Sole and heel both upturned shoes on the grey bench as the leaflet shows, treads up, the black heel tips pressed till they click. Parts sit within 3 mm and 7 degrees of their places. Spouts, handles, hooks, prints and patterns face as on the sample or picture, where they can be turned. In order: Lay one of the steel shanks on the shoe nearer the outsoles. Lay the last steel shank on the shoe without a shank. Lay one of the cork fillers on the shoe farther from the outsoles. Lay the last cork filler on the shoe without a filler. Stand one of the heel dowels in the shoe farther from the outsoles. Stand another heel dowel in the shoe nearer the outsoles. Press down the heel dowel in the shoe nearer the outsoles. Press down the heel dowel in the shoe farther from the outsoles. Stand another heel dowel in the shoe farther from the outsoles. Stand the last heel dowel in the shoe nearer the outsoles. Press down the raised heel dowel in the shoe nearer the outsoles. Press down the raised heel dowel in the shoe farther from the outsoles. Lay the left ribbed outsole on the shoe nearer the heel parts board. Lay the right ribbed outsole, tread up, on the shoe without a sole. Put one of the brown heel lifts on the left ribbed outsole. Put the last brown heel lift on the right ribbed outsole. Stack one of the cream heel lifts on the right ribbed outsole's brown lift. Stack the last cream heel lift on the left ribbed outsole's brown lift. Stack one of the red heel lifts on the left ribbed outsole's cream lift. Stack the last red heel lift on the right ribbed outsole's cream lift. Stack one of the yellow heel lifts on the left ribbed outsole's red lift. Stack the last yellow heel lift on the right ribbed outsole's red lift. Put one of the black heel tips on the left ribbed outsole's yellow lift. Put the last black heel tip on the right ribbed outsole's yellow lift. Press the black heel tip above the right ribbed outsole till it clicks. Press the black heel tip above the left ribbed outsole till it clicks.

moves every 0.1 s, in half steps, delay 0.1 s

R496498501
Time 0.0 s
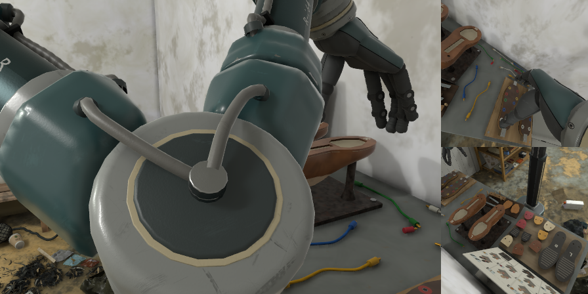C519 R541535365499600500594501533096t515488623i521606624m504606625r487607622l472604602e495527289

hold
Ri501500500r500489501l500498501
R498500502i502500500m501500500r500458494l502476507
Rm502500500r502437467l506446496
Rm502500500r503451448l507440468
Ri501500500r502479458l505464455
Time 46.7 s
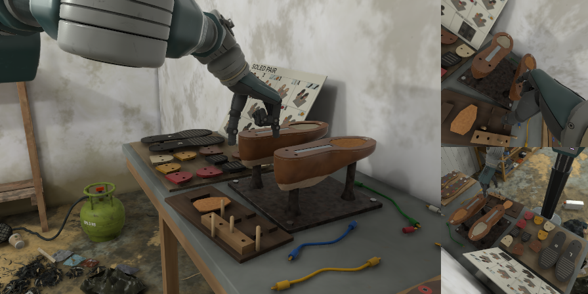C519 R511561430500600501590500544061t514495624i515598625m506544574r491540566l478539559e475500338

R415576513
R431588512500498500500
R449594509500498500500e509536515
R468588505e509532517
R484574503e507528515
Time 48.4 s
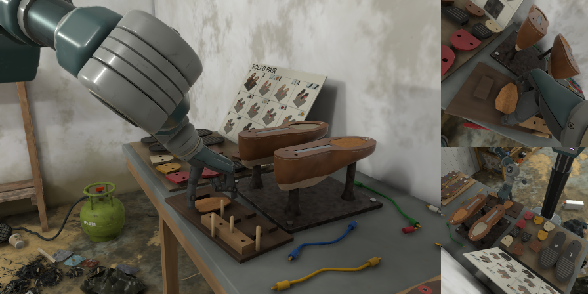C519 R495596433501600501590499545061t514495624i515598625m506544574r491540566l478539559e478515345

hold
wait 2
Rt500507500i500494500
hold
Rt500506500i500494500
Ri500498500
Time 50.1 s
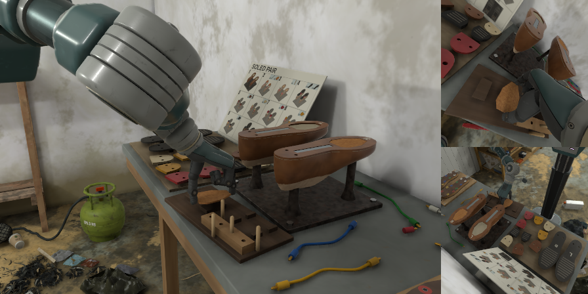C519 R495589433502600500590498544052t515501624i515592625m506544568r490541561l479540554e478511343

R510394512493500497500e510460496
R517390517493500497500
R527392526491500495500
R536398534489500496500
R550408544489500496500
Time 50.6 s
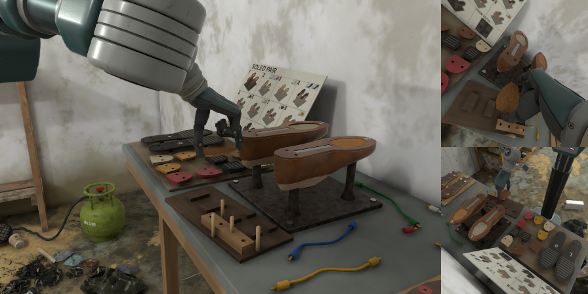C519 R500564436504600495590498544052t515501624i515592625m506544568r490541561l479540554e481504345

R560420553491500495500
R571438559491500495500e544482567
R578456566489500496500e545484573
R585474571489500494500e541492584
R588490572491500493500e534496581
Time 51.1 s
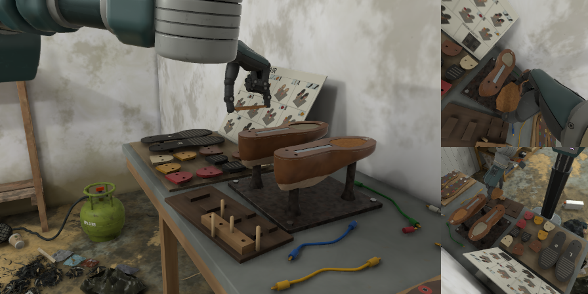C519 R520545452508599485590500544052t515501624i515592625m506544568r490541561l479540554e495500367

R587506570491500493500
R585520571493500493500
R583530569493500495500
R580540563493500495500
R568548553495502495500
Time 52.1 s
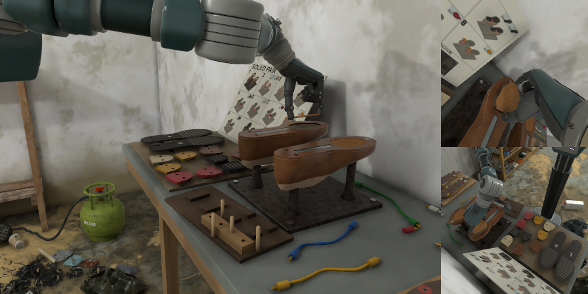C519 R553559477513596474590499544052t515501624i515592625m506544568r490541561l479540554e501505398

hold
hold
R496500501
hold
hold
hold
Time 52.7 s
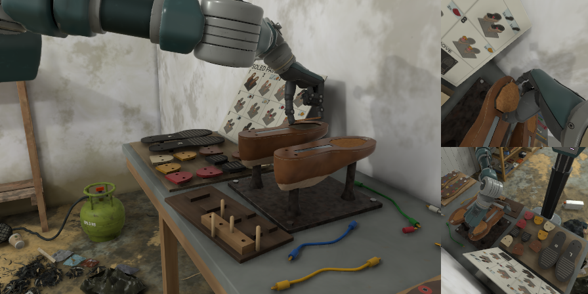C519 R553560477514596475590499545052t515501624i515592625m506544568r490541561l479540554e501506398

R502502498504500501500
R503508495509500503500
R503510495
R498508500
R496506503
R496504503
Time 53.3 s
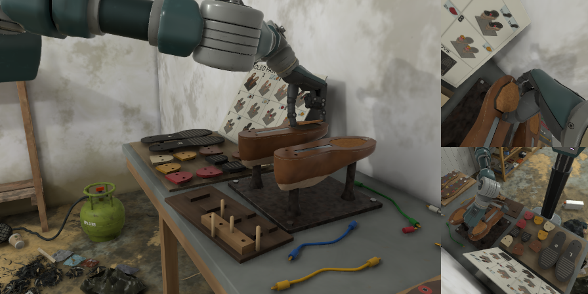C519 R554562476513597479590498544052t515501624i515592625m506544568r490541561l479540554e500507396

R496502501
R494500501
R492500503
R495498507
hold
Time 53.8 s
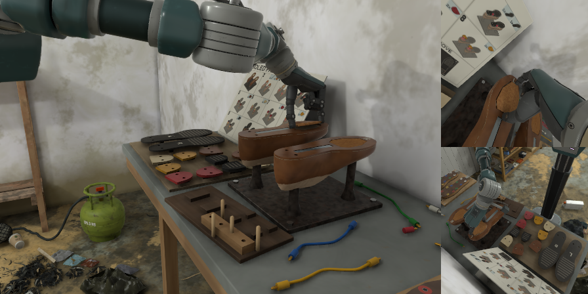C519 R554563477512597478590498544052t514501624i515592625m506544568r490541561l479540554e500508397

hold
hold
Rt500504500i501497500
Rt499500500i500499500
Rt500499500i500501500
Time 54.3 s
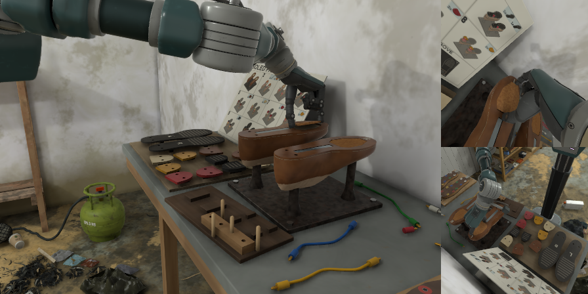C519 R554563477513597478590498544052t514501624i515592625m506544568r490541561l479540554e500508397

Rt500498500i499502500
Rt501498500i500502500
Rt500497500i500503500
Rt501497500i501504500m500500503r500500502l500500502
Rm500500505r500500503
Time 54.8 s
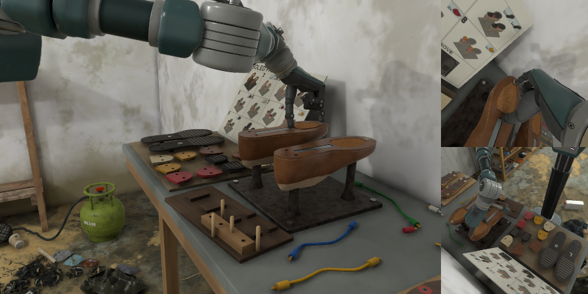C519 R554563477513597479590498545057t514497624i514595625m506544568r490541561l479540554e500508397

Rr500501503l500500503
Rm500500503r500500502
Rr500500502
R496498501m500500501l500500501
Rr500500502
hold
R498492500l501499501
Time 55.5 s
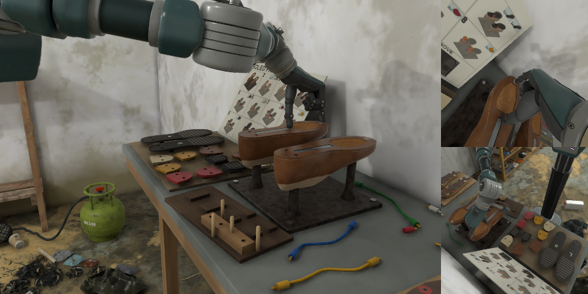C519 R553563477513597478590498544061t515495624i515598625m506543574r490541566l478540558e500508397

R498486500
R496482501
R496482501
R496484501
hold
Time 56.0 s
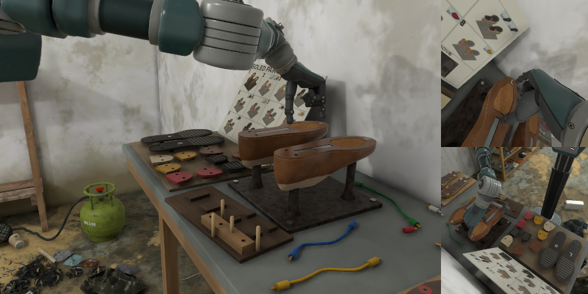C519 R554559477513597478590498544061t515495624i515598625m506543574r490541566l479539559e501506396

hold
hold
R496488503
R492478499
R484472476502500502500
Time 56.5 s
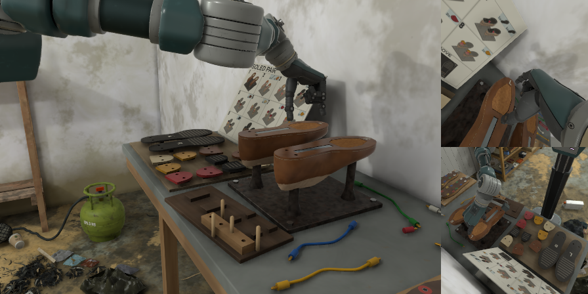C519 R553557477513597479590498544061t515495624i515598625m506543574r490541566l479539559e501506396

R478474445505500503500
R471480414509500505500e487490399
R464488395514500508500e475492378
R460496385514500510500e461494369
R458504384516500509500e449492371
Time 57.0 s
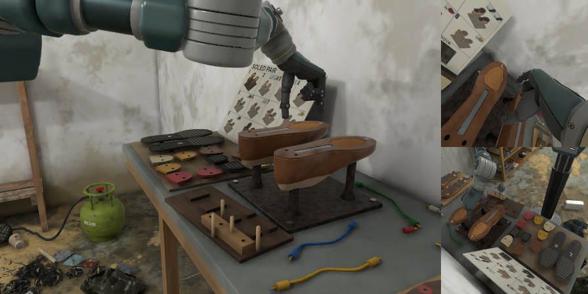C519 R546553455508599488590499544061t515495624i515598625m506543574r490541566l479539559e496503370

R458512385516500509500
R461514389514502510500
R468518406512500508500
R473524427507500507500
R483524458
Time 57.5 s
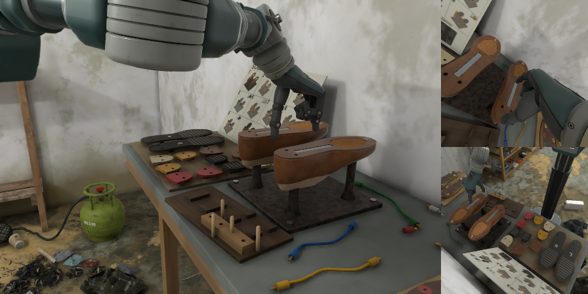C519 R537557429500600499590500544061t515495624i515598625m506543574r490541566l479539559e480500343

R491522483502500502500
R495514497
hold
hold
hold
hold
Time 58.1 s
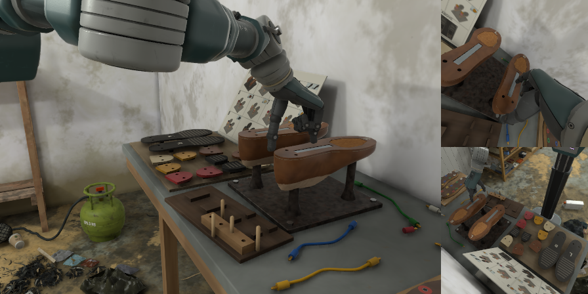C519 R536560426500600500590500544061t515495624i515598625m506543574r490541566l479539559e478500341

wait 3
R507498507500500498500
R518496511501500496500
R529496517503500493500
R534498519505500491500
R527504518505500491500
R518510511503500493500
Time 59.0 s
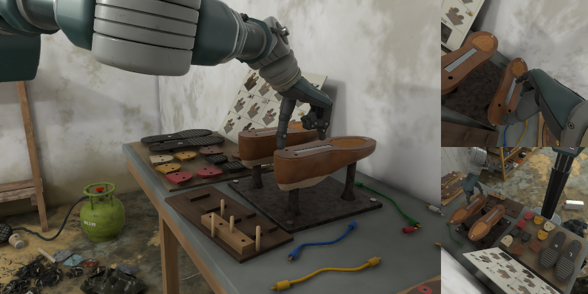C519 R542560430504600502590496544061t515495624i515598625m506543574r490541566l479539559e481502344

R510508508
R505502505
R505498503
R505498503
R503498504
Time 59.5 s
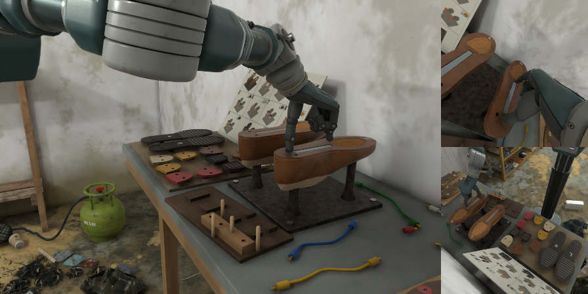C519 R546562431506600503590493544061t515495624i515598625m506543574r490541566l479539559e482503346

R503498506
R503498506
R503496504
R500490502
R498486500
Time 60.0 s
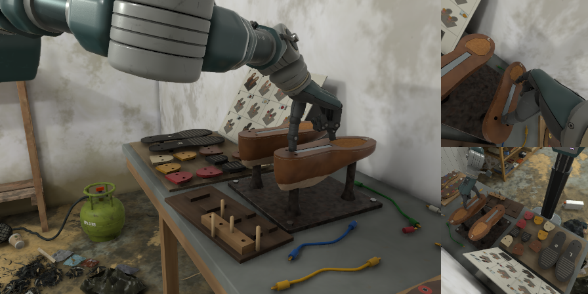C519 R547561432506600504590493544061t515495624i515598625m506543574r490541566l479539559e483503347

hold
hold
R496498501
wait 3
R489500496498500502500
R480500491497500505500
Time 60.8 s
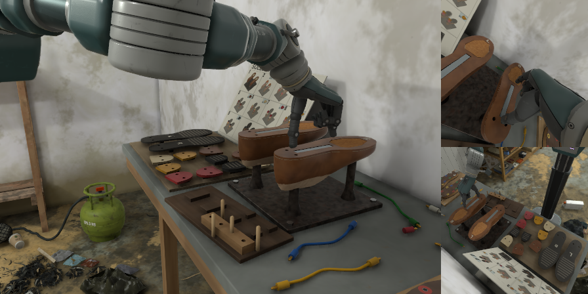C519 R547560432506600503590493544061t515495624i515598625m506543574r490541566l479539559e483503346

R470498489495500509500
R463498488494500511500
R463500484494500513500
R463500484494500511500
R472506489493500509500
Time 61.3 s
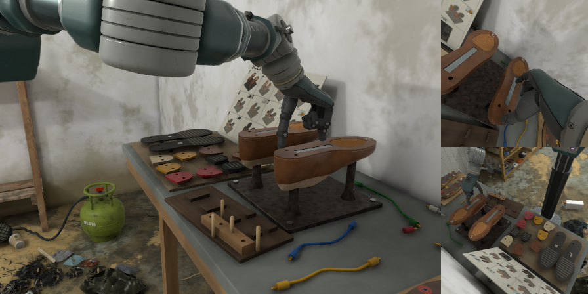C519 R539560428497600499590503544061t515495624i515598625m506543574r490541566l479539559e480501344

R481510495495500509500
R493510497
hold
R500500500
R500496502
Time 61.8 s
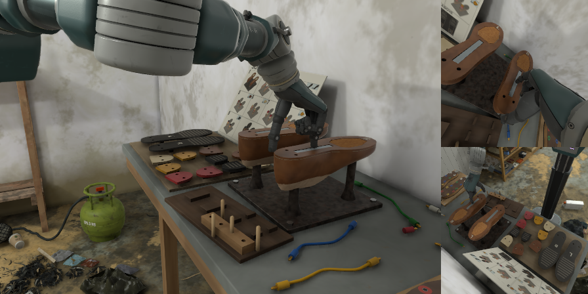C519 R536562427492600496590508544061t515495624i515598625m506543574r490541566l479539559e480501344

R500490502
R498486502e502492502
Re499488496
R498494500
hold
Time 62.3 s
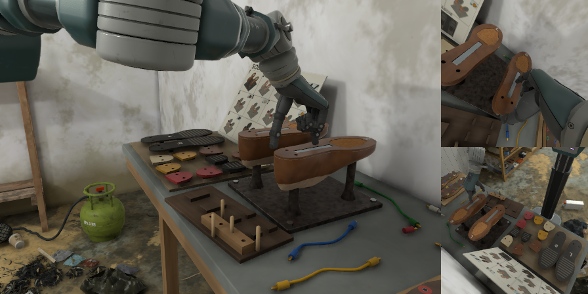C519 R537560427492600496590508544061t515495624i515598625m506543574r490541566l479539559e481500344

hold
hold
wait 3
R487498504
R477498506
R467498508
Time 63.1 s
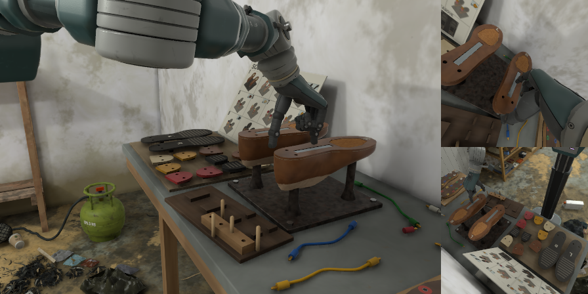C519 R536560427492600496590508544061t515495624i515598625m506543574r490541566l479539559e481500344

R463500508
R469506507
R481510505
R490508502
R496502499
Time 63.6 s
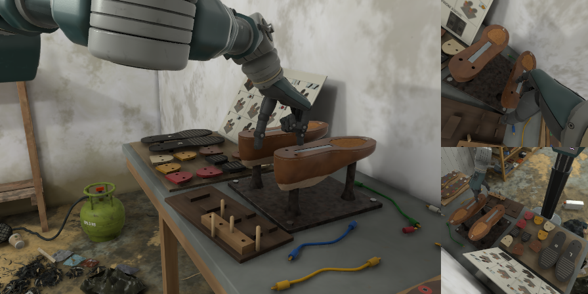C519 R529561429492600496590508544061t515495624i515598625m506543574r490541566l479539559e480500343

R499500496
R499498496
R499498496
R499498496
R501498496
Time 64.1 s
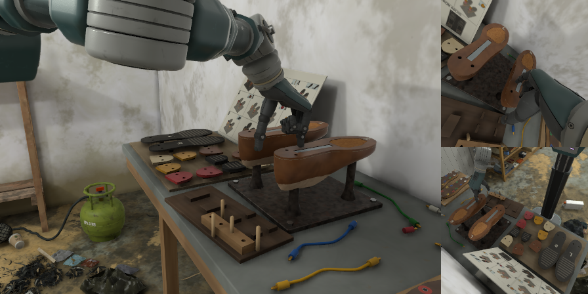C519 R530561427492600496590508544061t515495624i515598625m506543574r490541566l479539559e479500342

R499498496
R498492498
R498486500
R498488500
hold
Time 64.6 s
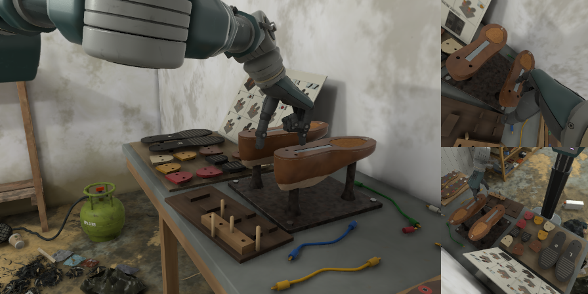C519 R530560427492600497590508544061t515495624i515598625m506543574r490541566l479539559e479499341

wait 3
R498488500t500507500i500493500
R496478499t500512500i500488500
R489470486500506500500t500513500i500487500
R482472467500516498500t500512500i500487500
R472494442502536498500t500512500i500487500
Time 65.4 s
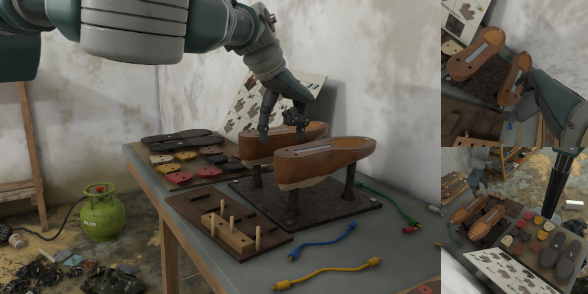C519 R529555424492600497591508541041t515508624i515585625m506543574r490541566l479539559e476498339

R460520424501554496500t500511500i500488500
R458536422499564496500t500510500i500488500
R463540429499568496500t500509500i500488500
R469544438499570496500t500509500i500495500
R470548442499568496500t500505500i500498500
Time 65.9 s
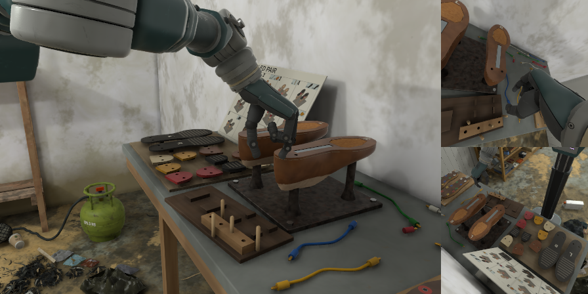C519 R521561407495600500600505497018t515523624i515567626m506543574r490541566l479539559e468496332

R468556445497568496500t500503499i500494499r500500499
R470562446497566496500t500501500i500498500
R477568459497556496500t500502500i500498500
R485568474497542496500t501508498i501494498m500500499r500500499l500500499
R492552489498524498500t500502500i500501500m500500501r500500501l500500501
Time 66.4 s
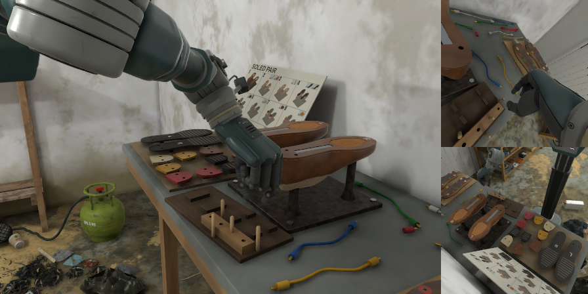C519 R514578392500600501579500439008t515529624i515562625m506543574r490541566l479539559e471501334

R495532497t500503499i500496499m500500499r500499500l501500500
R496514499t499498501i499504501m500500501r500500501l500500501
R496504501t500502500i500498500m500501500r500500499l500500499
Rt500498501i500503501m500500501r500501500l500499500
Rr500500501l501500500
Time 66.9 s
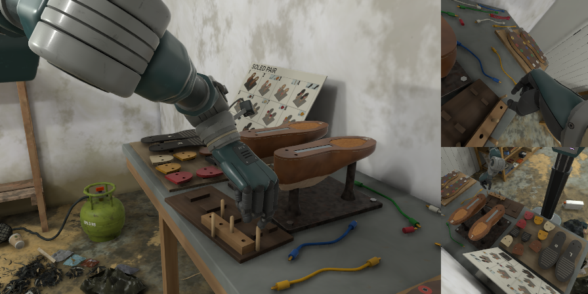C519 R514584391500600500575500433004t515533624i516560625m506544574r490540566l479539559e472503335

Rr500500501
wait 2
R501510504
R506520509e512506512
R506526511
R508522509
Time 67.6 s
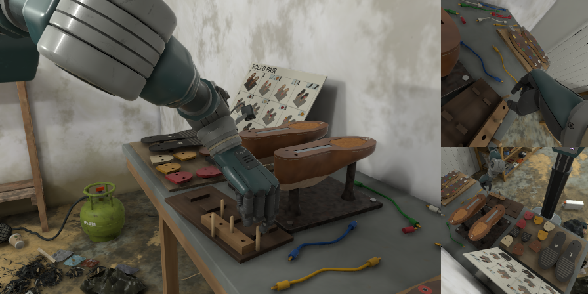C519 R515588392500600500575500434007t515531624i516562625m506544574r490540567l479539560e474505338

R501514506
R498504502
hold
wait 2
Rt500505500i500495500
hold
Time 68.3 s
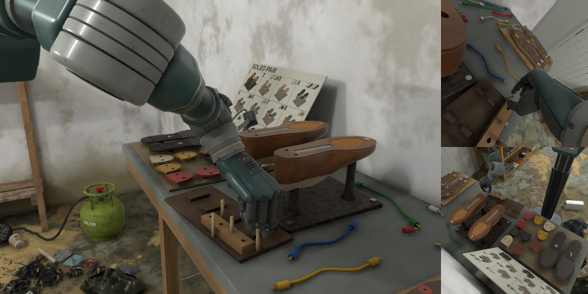C519 R515590393500600500575500434007t515531624i516562625m506544574r490540567l479539560e475506339

Rt499505500i500495500
Rt500505500i501495500
Rt500504500i501495500
Rt500501499i500498499r500500499
Rt500503498i500496498m500500498r500500498l500500499
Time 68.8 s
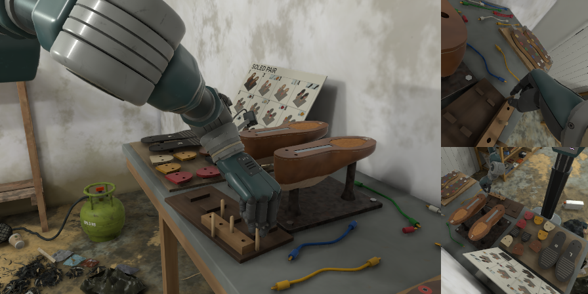C519 R515590393500600500575500434000t515537625i516556626m506543574r490540567l479539560e475506339

Rm500500497r500500497l500500498
Rt501505499i501496499m500500497r500500497l500500498
R498498500m500500497l500500498
R498492500
R498484500
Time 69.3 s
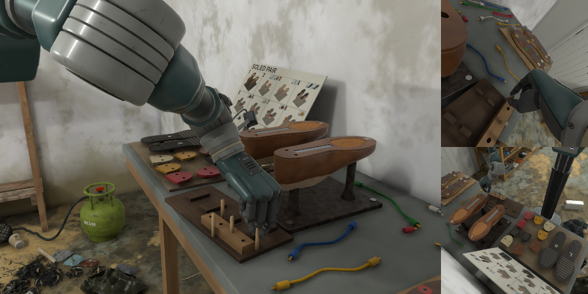C519 R516590393500600500575500434000t515537624i516556626m506544570r490540563l479539557e475506339

R498470502
R499450504
R507432515500492500500
R520420533500476500500
R531412548500462500500
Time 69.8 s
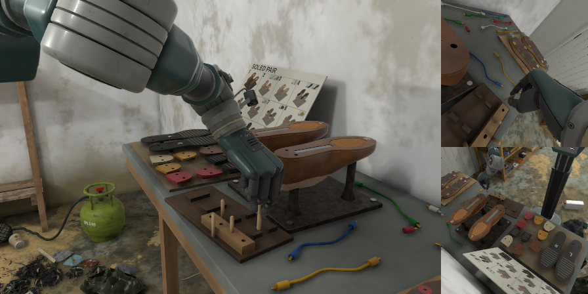C519 R518576396500600500579500439000t515537624i516556626m506544570r490540563l479539557e473502337

R536410555500452500500
R541412560500446498500
R541416564500444498500
R542422566500444500500
R546428567500448500500e521486519
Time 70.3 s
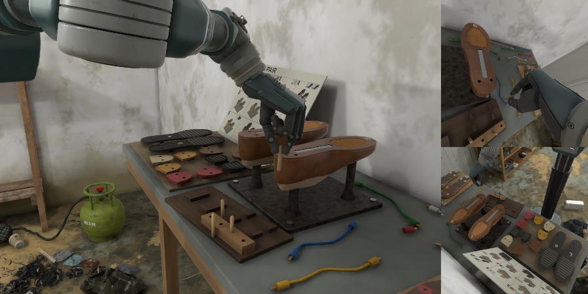C519 R529553412500600500598500482000t515537624i516556626m506544570r490540563l479539557e476498338

R541454560500458500500
R531492548500472500500
R517520529502484500500
R506526513
R498518502500498498500
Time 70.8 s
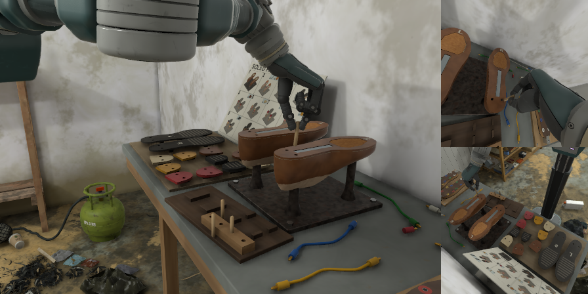C519 R537551423499600500600501506000t515537624i516556626m506544570r490540563l479539557e481499343

R496508501
hold
hold
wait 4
R498502500502500498500
R498508500501500496500
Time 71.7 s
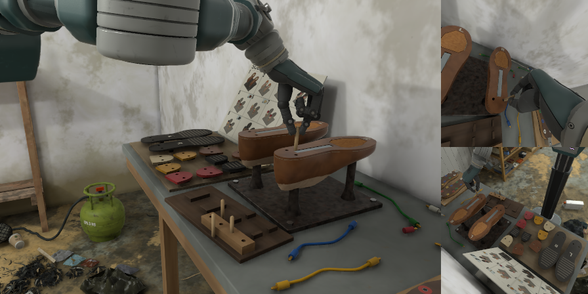C519 R537552423500600500600500506000t515537624i516556626m506544570r490540563l479539557e481499344

R498508500
R498506500
R498506502
R496508503
R496506501
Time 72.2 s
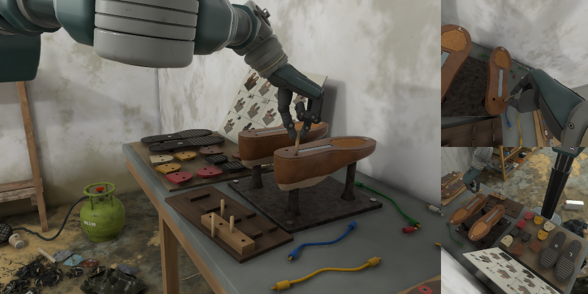C519 R537555423502600500600498506000t515537624i516556626m506544570r490540563l479539557e480500343

hold
hold
hold
hold
R498498500t501502500i500497500
Rt499500500i500500501
